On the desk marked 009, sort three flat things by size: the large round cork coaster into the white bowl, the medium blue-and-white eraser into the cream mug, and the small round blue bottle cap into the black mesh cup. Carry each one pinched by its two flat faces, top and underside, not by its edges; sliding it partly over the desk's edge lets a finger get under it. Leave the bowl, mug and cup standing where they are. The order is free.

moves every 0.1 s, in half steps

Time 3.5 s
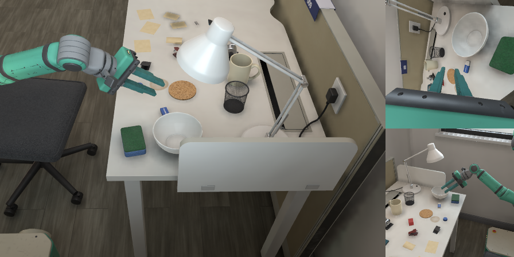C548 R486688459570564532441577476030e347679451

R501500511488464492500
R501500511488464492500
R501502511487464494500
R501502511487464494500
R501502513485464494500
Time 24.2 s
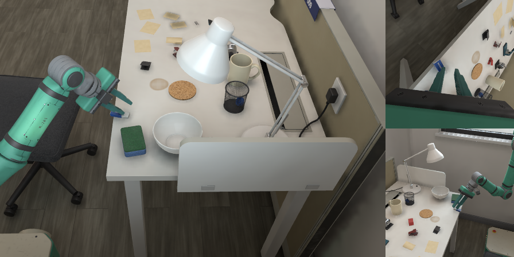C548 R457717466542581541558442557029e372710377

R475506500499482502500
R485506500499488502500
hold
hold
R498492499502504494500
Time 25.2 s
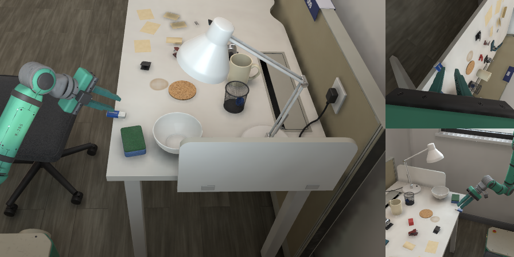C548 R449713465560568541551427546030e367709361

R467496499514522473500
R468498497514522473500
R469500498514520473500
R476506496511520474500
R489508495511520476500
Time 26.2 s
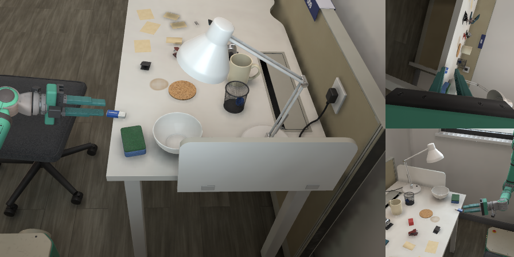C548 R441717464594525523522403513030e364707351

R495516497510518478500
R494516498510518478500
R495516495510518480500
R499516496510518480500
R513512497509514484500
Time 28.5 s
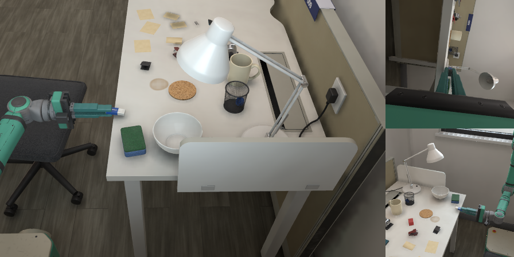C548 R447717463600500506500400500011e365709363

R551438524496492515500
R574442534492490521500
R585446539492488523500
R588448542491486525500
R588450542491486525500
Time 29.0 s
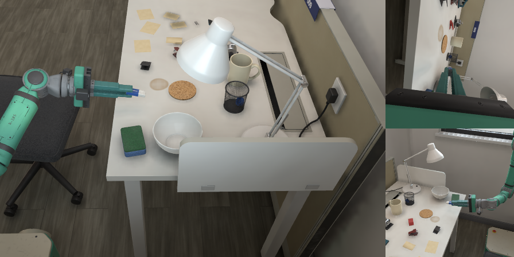C548 R466703472597520514519402508011e366710373

R588452542491486525500
R590452543491486527500
R590456541491486527500
R592460544491486527500e553476618
R594468544490486528500
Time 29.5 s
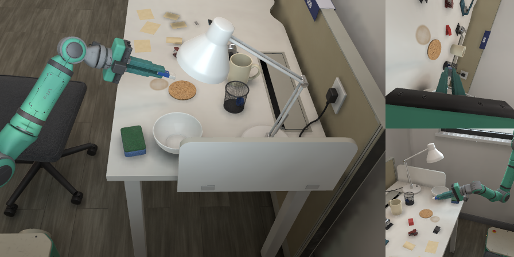C548 R490691483587543522540410519011e378707399

R591474545490484528500
R594478542490484528500
R596482545490486528500
R598484545490486530500
R596488545490486530500e600408591
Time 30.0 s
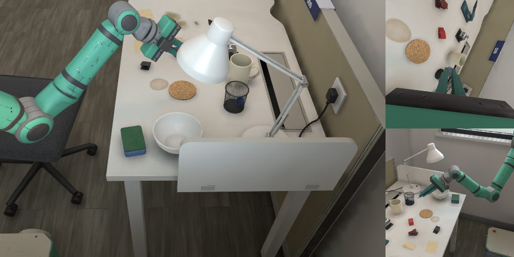C548 R515685495569567528558426533011e401691429

R596494543490484530500e603398580
R594498544490484528500
R593500540490486528500
R585502538491488527500
R569502529492490521500
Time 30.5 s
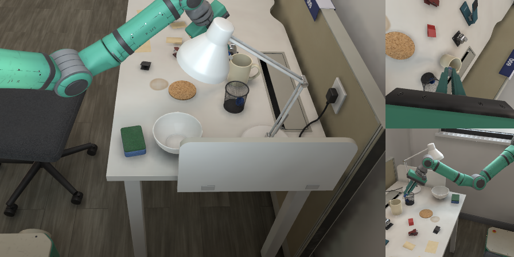C548 R540684506545585528570447548011e429661444

R548502521494492515500
R524504511
hold
R500504500
hold
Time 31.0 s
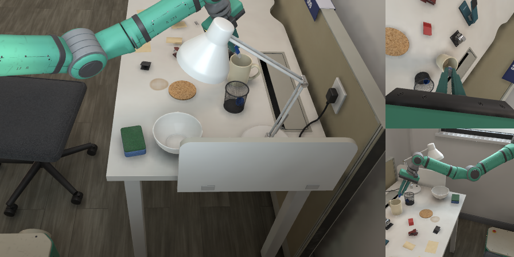C548 R547684509538588528571453552011e438649445

hold
R507516504
R514534510
R519548513
R522550516
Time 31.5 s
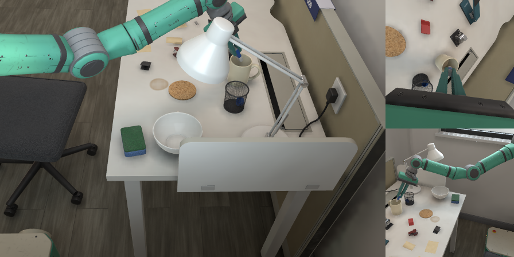C548 R549690511538588528571453552011e440647444

R522552516
R522550516
R519544513
R517534513
R508520508
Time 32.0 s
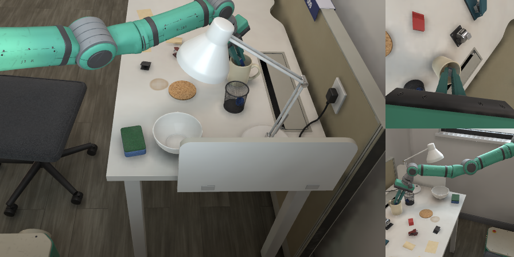C548 R555703515538588528571453552011e446638442

R504506501
hold
hold
R500500500500500500506
hold
hold
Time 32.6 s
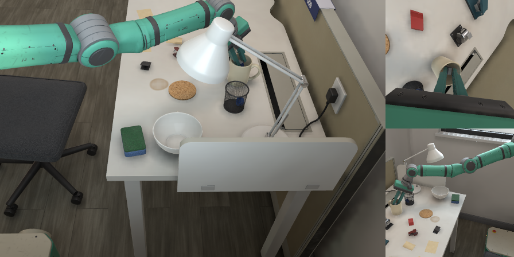C548 R555704515538588528571453552017e447636442

hold
hold
hold
hold
hold
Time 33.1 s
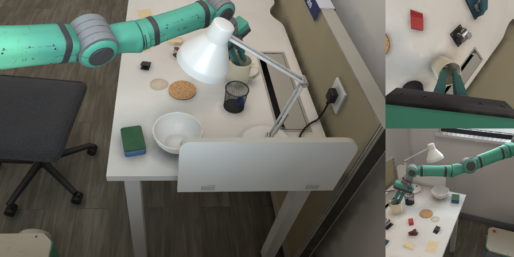C548 R555704515538588528571453552017e447636442

hold
R491476494
R478452484
R461446475500510500500e446572516
R449458467501520498500e435578518
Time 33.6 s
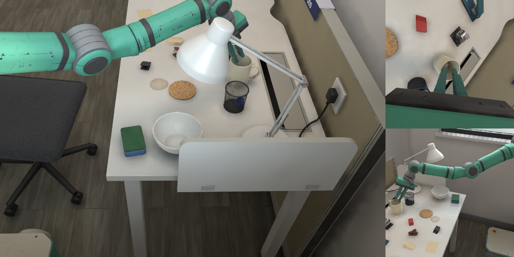C548 R551696512539588527573452550017e440646444

R441482465501530496500
R440506463501538496500
R439530465501540496500
R439544465501540496500
R440560467500540494500
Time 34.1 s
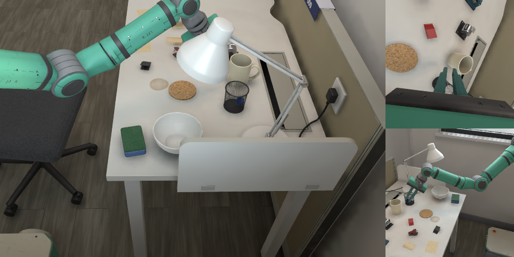C548 R535698503549586515582449524017e422668444

R444566468500536494500
R455560473501528496500
R470544481501520498500
R484524491500512500500e481510501
hold
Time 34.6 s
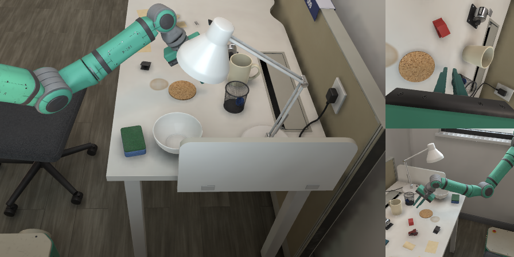C548 R525711497554584503584445504017e410678441

hold
hold
R500518500500500500513
R498536499
R498544499
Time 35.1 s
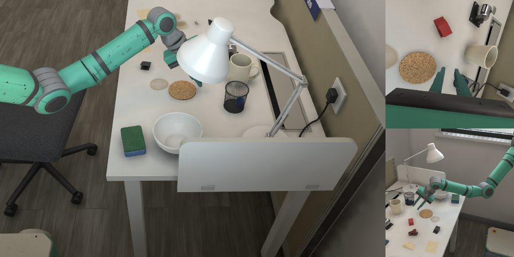C548 R524715497554584503584446504030e410679440

R496536501
R480522499
R459506497
R445500497499498498500
R439502496
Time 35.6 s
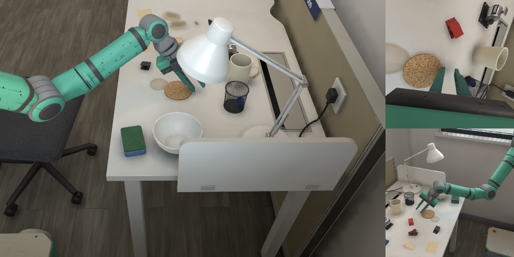C548 R517719497555583503583445504029e404684437

R437502495
R437502495500502500500e457526484
R436502497
R436502497500500500500
R437502495500500500500
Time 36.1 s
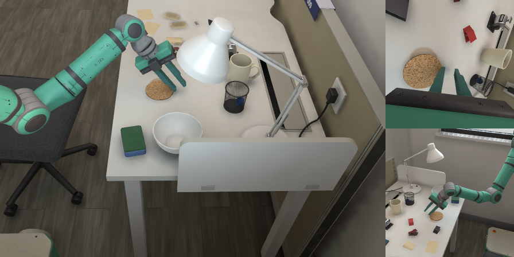C548 R500719496556583503582444504029e393692431

R437502495501500498500
R439502496
R439502496498500499500
R439502496
R436502497
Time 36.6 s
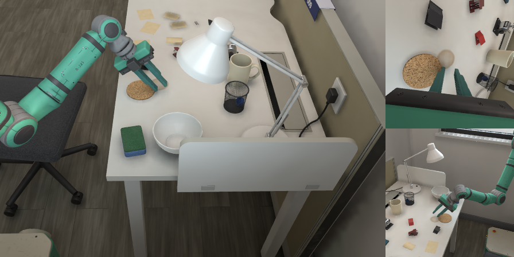C548 R484719495558582503582442505029e385698424

R436502497501500498500
R439502496
R447502496
R459502497
R477502500
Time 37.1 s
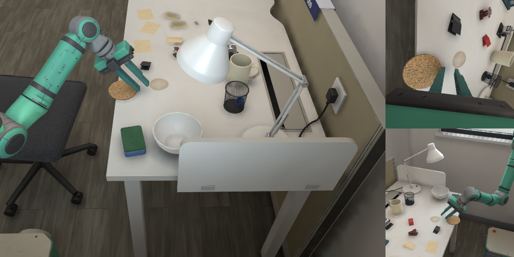C548 R469719494559581504581441504029e379702418

hold
R500502500
hold
R500498500501500498500
R500482500500500492500e490502499
